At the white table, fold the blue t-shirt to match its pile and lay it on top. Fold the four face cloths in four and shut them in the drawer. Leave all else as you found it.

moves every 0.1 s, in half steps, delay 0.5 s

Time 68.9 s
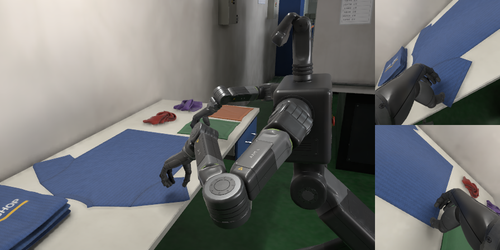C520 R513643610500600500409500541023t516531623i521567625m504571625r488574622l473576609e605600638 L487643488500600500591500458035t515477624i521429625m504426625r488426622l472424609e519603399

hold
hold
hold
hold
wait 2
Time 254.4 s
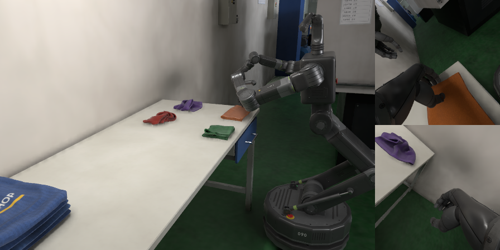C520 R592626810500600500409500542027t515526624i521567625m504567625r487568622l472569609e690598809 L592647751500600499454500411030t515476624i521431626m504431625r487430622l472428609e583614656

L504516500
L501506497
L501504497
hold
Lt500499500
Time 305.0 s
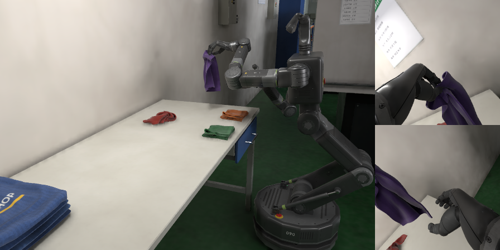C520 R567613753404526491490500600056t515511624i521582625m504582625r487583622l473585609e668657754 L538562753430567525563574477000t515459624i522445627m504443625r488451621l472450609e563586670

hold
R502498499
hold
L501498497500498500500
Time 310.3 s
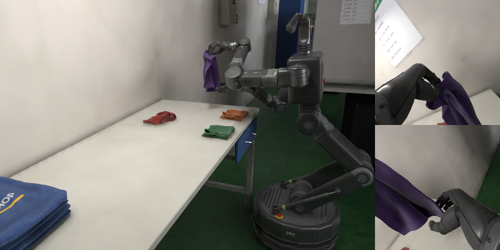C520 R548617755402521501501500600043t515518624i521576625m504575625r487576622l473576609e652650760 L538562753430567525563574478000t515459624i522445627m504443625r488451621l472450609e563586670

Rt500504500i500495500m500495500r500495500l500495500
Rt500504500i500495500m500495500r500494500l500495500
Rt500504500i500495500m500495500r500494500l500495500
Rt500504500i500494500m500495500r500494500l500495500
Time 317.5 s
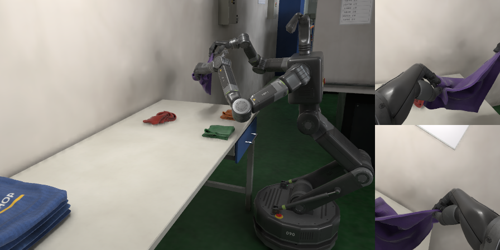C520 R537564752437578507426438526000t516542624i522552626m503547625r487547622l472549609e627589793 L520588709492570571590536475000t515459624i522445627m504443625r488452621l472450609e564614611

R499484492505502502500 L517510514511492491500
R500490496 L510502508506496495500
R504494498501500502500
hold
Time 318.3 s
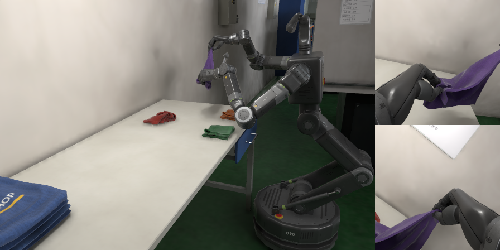C520 R536555748435574517428433520000t515542624i522552626m503547625r487547622l472549609e622582788 L526594715495556583598521492000t514459624i522445627m504443625r488452621l472450609e569626617

R504498500 L503500503
hold
hold
hold
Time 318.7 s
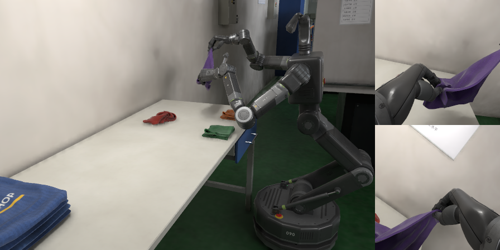C520 R536555749435574517429433520000t515542624i522552626m503547625r487547622l472549609e622582789 L526594715495556583598521492000t514459624i522445627m504443625r488452621l472450609e570626617

hold
hold
hold
hold
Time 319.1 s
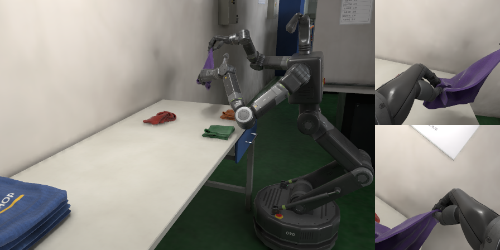C520 R536555749435574517429433519000t515542624i522552626m503547625r487547622l472549609e622582789 L526594715495556583598521492000t514459624i522445627m504443625r488452621l472450609e570626617

hold
hold
L504498498
L503498497t504473486i498518492m500504498r499493502l498494501
L502498495502498499500t502500498i499495499m500488501r499478502l497480502
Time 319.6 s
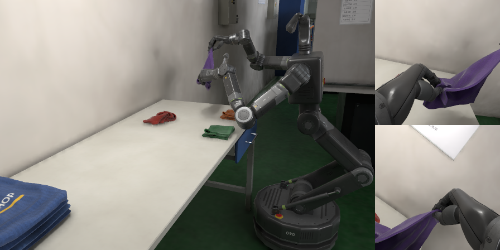C520 R536555749435574517429433520000t515542624i522552626m503547625r487547622l472549609e622582789 L526594715495556583598521492000t514459624i522445627m504443625r488452621l472450609e570626617

L503498497t500526501i499473500m500476501r499469501l500470501
L503498497t500534501i498474499r500476500l502473499
L503498497t500532501i498478498m500483499r501488499l502483498
L502498495501498497500t500514499i499490498m500493499r501492498l501492498
L504500494t500503500i500496500
L503500488503496497500
L505502478505494496500
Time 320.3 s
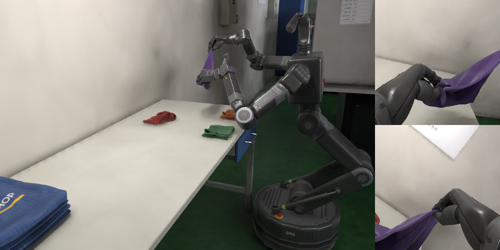C520 R536555749435574517429433519000t515542624i522552626m503547625r487547622l472549609e622582789 L526595715495555583598520493012t515462623i522438627m504432626r486432623l470431612e570627617

L508506464509490491500
L511514457513486490500
L518524461517484488500
L527532472518484487500
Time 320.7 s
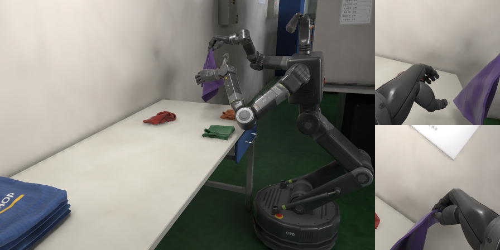C520 R536555749435574517429433519000t515542624i522552626m503547625r487547622l472549609e622582789 L526595714495555583598519494061t515491624i521416625m504416625r487417622l472414609e570627616

L530538484519486489500
L530542493520488491500
L530546499518490492500
L528544505515492493500e557542500
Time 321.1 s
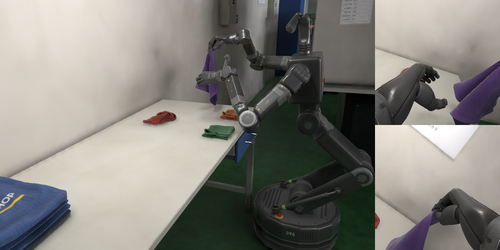C520 R536555749435574517428433519000t515542624i522552626m503547625r487547622l472549609e622582789 L527596707492550586599514501060t515491625i521416626m504416625r487415621l472414609e574631612

L523536507512494497500e547530501
L516524506508496499500
L511512504
hold
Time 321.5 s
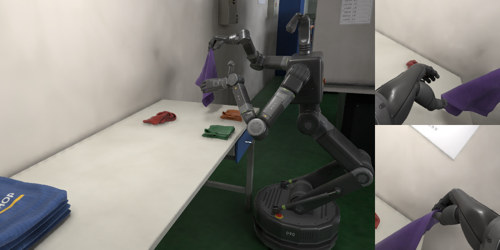C520 R536555749435574517428433519000t515542624i522552626m503547625r487547622l472549609e622582789 L532604703486539591599505513060t515491625i521416626m504416625r487415621l472414609e586641609

hold
hold
hold
hold
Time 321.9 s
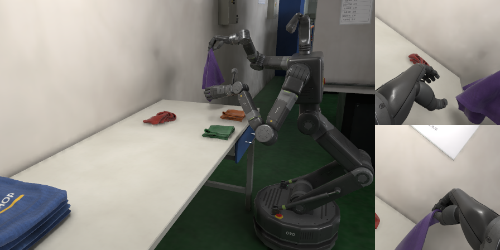C520 R536555749435574517428433519000t515542624i522552626m503547625r487547622l472549609e622582789 L536611704483531593598501518060t515491625i521416626m504416625r487415621l472414609e596648610

hold
hold
hold
hold
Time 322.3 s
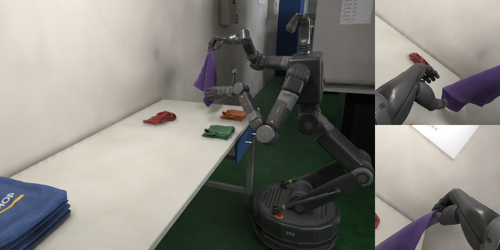C520 R536555749435574517429433519000t515542624i522552626m503547625r487547622l472549609e622582789 L537612705483531593598500518060t515491625i521416626m504416625r487415621l472414609e597648610

hold
hold
hold
hold
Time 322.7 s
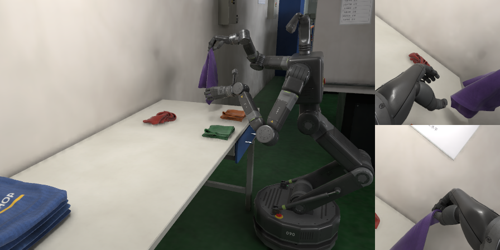C520 R536555749435574517429433519000t515542624i522552626m503547625r487547622l472549609e622582789 L537612705483531593598500518060t515491625i521416626m504416625r487415621l472414609e597648610

hold
hold
hold
hold
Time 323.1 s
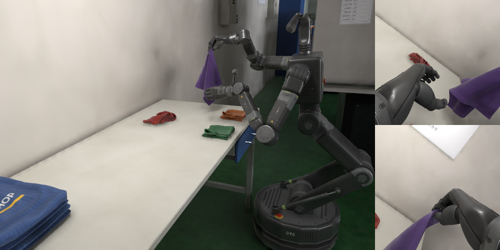C520 R536555749435574517429433519000t515542624i522552626m503547625r487547622l472549609e622582789 L537612705483531593598500518060t515491625i521416626m504416625r487415621l472414609e597648610

hold
hold
hold
hold
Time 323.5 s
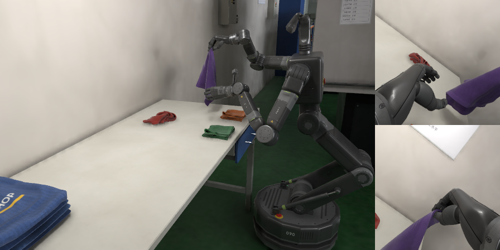C520 R536555749435574517429433519000t515542624i522552626m503547625r487547622l472549609e622582789 L537612705483531593598500518060t515491625i521416626m504416625r487415621l472414609e597648610

hold
hold
hold
hold
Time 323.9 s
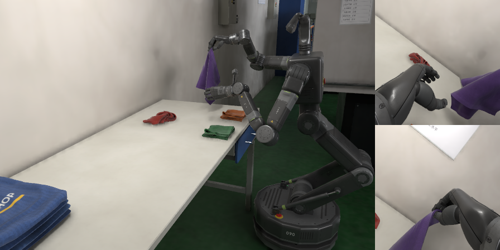C520 R536555749435574517429433519000t515542624i522552626m503547625r487547622l472549609e622582789 L537612705483531593598500518060t515491625i521416626m504416625r487415621l472414609e597648610

hold
hold
hold
hold
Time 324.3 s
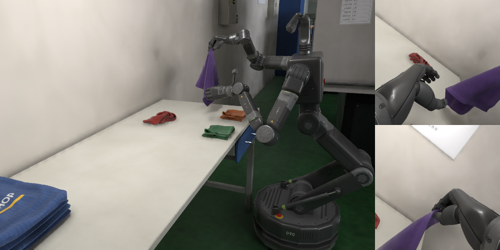C520 R536555749435574517429433519000t515542624i522552626m503547625r487547622l472549609e622582789 L537612705483531593598500518060t515491625i521416626m504416625r487415621l472414609e597648610

hold
hold
hold
hold
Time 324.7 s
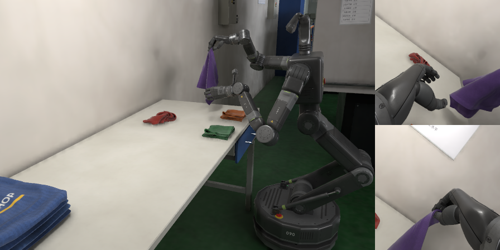C520 R536555749435574517429433519000t515542624i522552626m503547625r487547622l472549609e622582789 L537612705483531593598500518060t515491625i521416626m504416625r487415621l472414609e597648610

hold
hold
hold
hold
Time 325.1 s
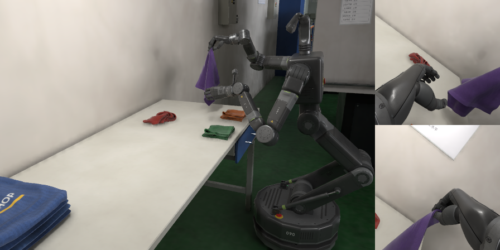C520 R536555749435574517429433519000t515542624i522552626m503547625r487547622l472549609e622582789 L537612705483531593598500518060t515491625i521416626m504416625r487415621l472414609e597648610

hold
hold
hold
hold
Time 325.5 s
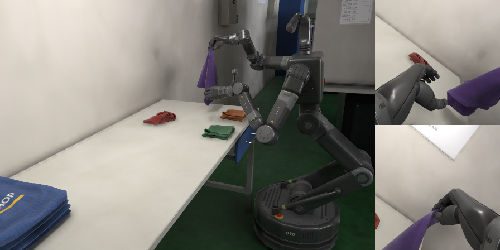C520 R536555749435574517429433519000t515542624i522552626m503547625r487547622l472549609e622582789 L537612705483531593598500518060t515491625i521416626m504416625r487415621l472414609e597648610

hold
hold
hold
hold
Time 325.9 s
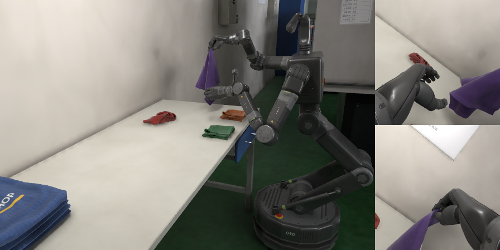C520 R536555749435574517429433519000t515542624i522552626m503547625r487547622l472549609e622582789 L537612705483531593598500518060t515491625i521416626m504416625r487415621l472414609e597648610

hold
hold
hold
hold
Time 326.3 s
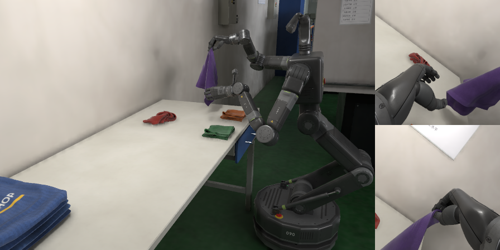C520 R536555749435574517429433519000t515542624i522552626m503547625r487547622l472549609e622582789 L537612705483531593598500518060t515491625i521416626m504416625r487415621l472414609e597648610

hold
hold
hold
hold
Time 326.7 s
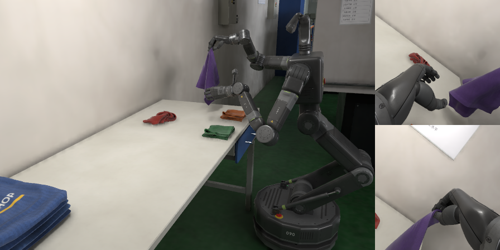C520 R536555749435574517429433519000t515542624i522552626m503547625r487547622l472549609e622582789 L537612705483531593598500518060t515491625i521416626m504416625r487415621l472414609e597648610

hold
hold
hold
hold
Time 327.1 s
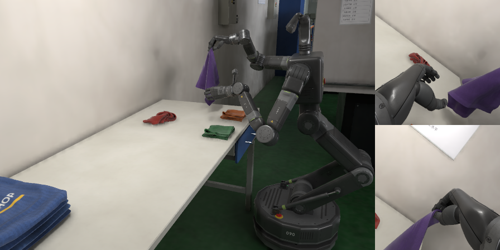C520 R536555749435574517429433519000t515542624i522552626m503547625r487547622l472549609e622582789 L537612705483531593598500518060t515491625i521416626m504416625r487415621l472414609e597648610

hold
hold
hold
hold
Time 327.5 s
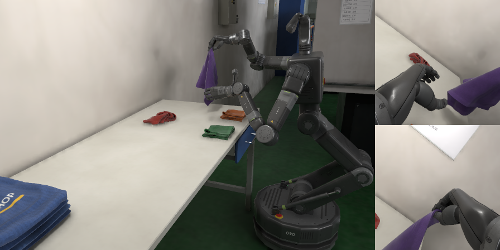C520 R536555749435574517429433519000t515542624i522552626m503547625r487547622l472549609e622582789 L537612705483531593598500518060t515491625i521416626m504416625r487415621l472414609e597648610

hold
hold
hold
hold
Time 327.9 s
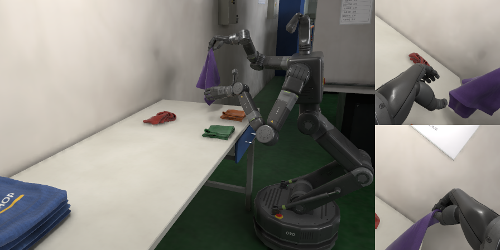C520 R536555749435574517429433519000t515542624i522552626m503547625r487547622l472549609e622582789 L537612705483531593598500518060t515491625i521416626m504416625r487415621l472414609e597648610

hold
hold
hold
hold
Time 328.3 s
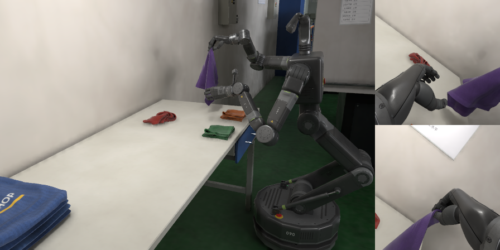C520 R536555749435574517429433519000t515542624i522552626m503547625r487547622l472549609e622582789 L537612705483531593598500518060t515491625i521416626m504416625r487415621l472414609e597648610

hold
hold
hold
hold
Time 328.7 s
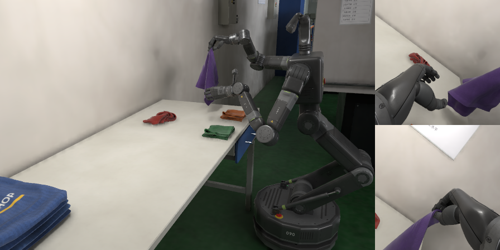C520 R536555749435574517429433519000t515542624i522552626m503547625r487547622l472549609e622582789 L537612705483531593598500518060t515491625i521416626m504416625r487415621l472414609e597648610

hold
hold
hold
hold
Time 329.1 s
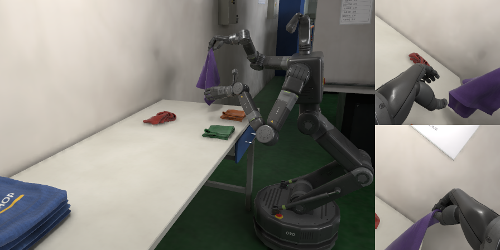C520 R536555749435574517429433519000t515542624i522552626m503547625r487547622l472549609e622582789 L537612705483531593598500518060t515491625i521416626m504416625r487415621l472414609e597648610

hold
hold
hold
hold
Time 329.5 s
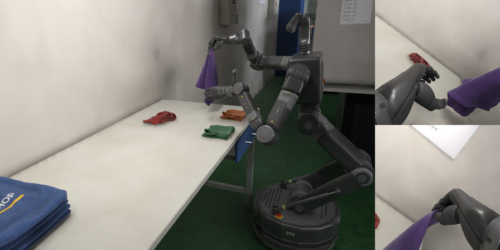C520 R536555749435574517429433519000t515542624i522552626m503547625r487547622l472549609e622582789 L537612705483531593598500518060t515491625i521416626m504416625r487415621l472414609e597648610

hold
hold
hold
R503498501502504495500
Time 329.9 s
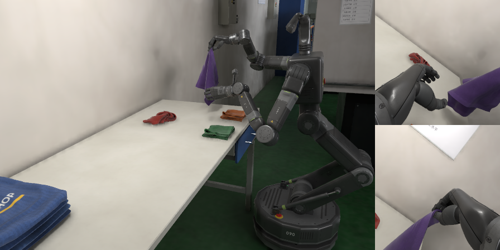C520 R536555749435574517429433519000t515542624i522552626m503547625r487547622l472549609e622582789 L537612705483531593598500518060t515491625i521416626m504416625r487415621l472414609e597648610

R503498501503508492500
R504496498505514487500
R503496497507520481500
R503496497508522479500
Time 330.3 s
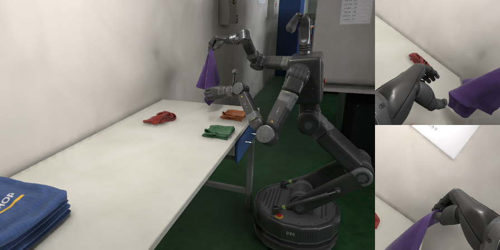C520 R536555749435574517429433519000t515542624i522552626m503547625r487547622l472549609e622582789 L537612705483531593598500518060t515491625i521416626m504416625r487415621l472414609e597648610

R504498498508520479500
R504498500508520479500
R504498498507520477500e484454470
R504496498507518477500
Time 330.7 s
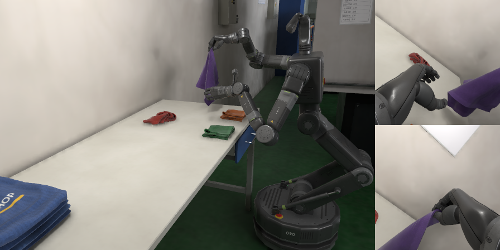C520 R536555749444579525425439524000t515542624i522552626m503547625r487547622l472549609e619577785 L537612705483531593598500518060t515491625i521416626m504416625r487415621l472414609e597648610

R504496498507518477500e491446471
R504498498507518477500e497442473
R504498500508518479500e498442472
R504498500508518479500e497450469
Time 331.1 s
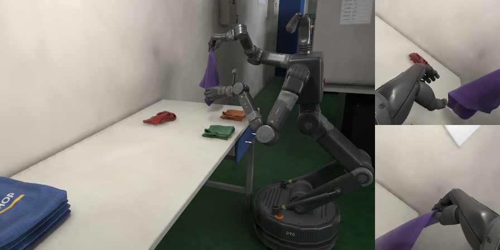C520 R537556749461585536420450533000t515542624i522553626m503547625r487547622l472549609e614569778 L537612705483531593598500518060t515491625i521416626m504416625r487415621l472414609e597648610

R503498503507516477500e497452464
R503498501504516476500e498454461
R503500501504516476500e500458461
R503496501505514478500e498458457
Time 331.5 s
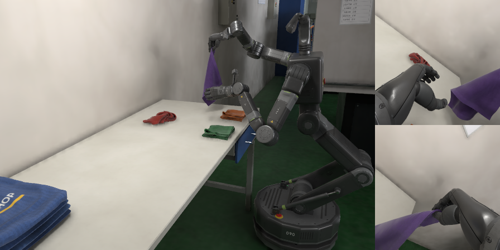C520 R538556749481587544417461541000t516542624i522553626m503547625r487547622l472549609e613558773 L537612705483531593598500518060t515491625i521416626m504416625r487415621l472414609e597648610

R503498501505514478500e497466455
R505500502504514476500e496470452
R503500503504512476500
R503500503502510481500e494482457
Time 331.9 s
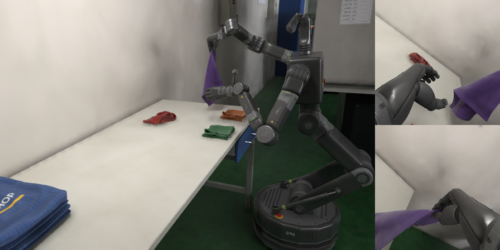C520 R539556750499587549417472548000t516543624i522553626m503547625r487547622l472549609e613551767 L537612704483531593598500518060t515491625i521416626m504416625r487415621l472414609e597648610

R503500501503508488500
R503496503502504495500
hold
hold
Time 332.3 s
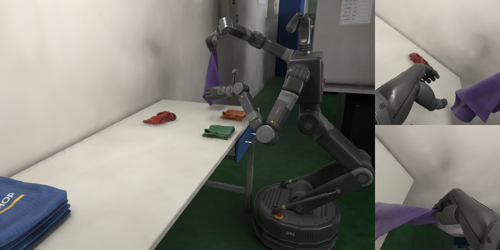C520 R540556750518584551419484556000t516543624i522553626m503547625r487547622l472549609e612543758 L537612704483531593598500518060t515491625i521416626m504416625r487415621l472414609e597648610

hold
hold
hold
hold
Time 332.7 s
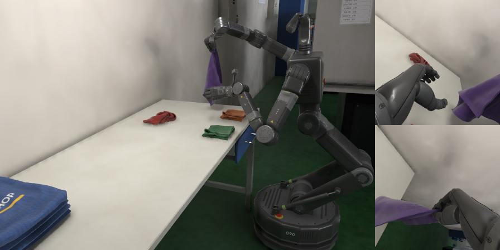C520 R540556750527581551420489559000t516543624i522553627m503547625r487547622l472549609e611541751 L536612704483531593598500518060t515491625i521416626m504416625r487415621l472414609e597648610

hold
hold
hold
hold
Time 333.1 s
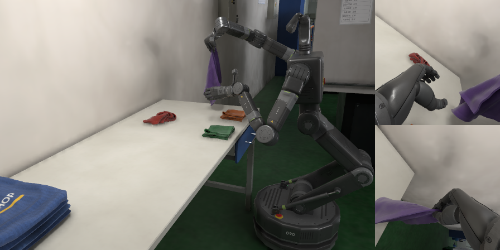C520 R540556750527581551420489559000t516543624i522553627m503547625r487547622l472549609e611541751 L537612704483531593598500518060t515491625i521416626m504416625r487415621l472414609e597648610

hold
R504498500
hold
hold
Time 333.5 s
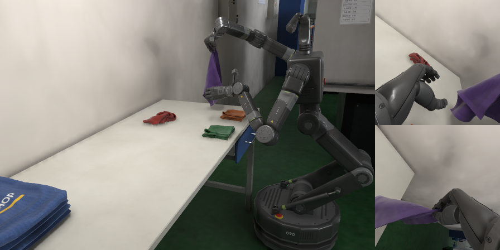C520 R540556750527581551420489559000t516543624i522553627m503547625r487547622l472549609e611541751 L537612704483531593598500518060t515491625i521416626m504416625r487415621l472414609e597648610

hold
hold
hold
hold
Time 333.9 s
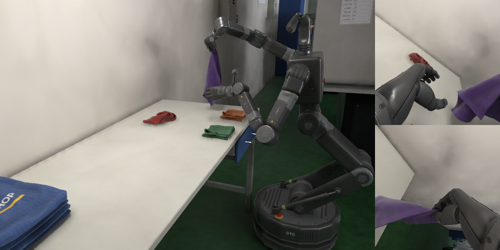C520 R540556750527581552420489559000t516543624i522553627m503547625r487547622l472549609e611541751 L537612704483531593598500518060t515491625i521416626m504416625r487415621l472414609e597648610

hold
hold
hold
hold
